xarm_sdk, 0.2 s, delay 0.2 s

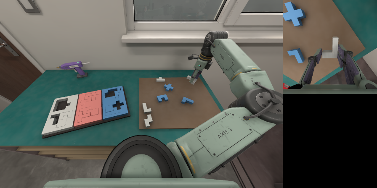R 728 -356 92, 1 -1 -100, 75 -66 1, 46. Base. Head 0 50. Camera 233 0 517, 64 0 -77, 0 -100 0
arm.set_servo_cartesian([728.3, -355.6, 91.8, 179.4, -0.1, 48.6])
arm.set_gripper_position(329)
base.move(0.0, 0.0, 0.0)
head.move(0.0, 50.1)

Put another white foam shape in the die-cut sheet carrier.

arm.set_servo_cartesian([706.7, -235.4, 94.3, 179.6, -0.5, 69.3])
arm.set_gripper_position(324)
base.move(0.1, 0.2, 0.0)
head.move(0.2, 50.0)
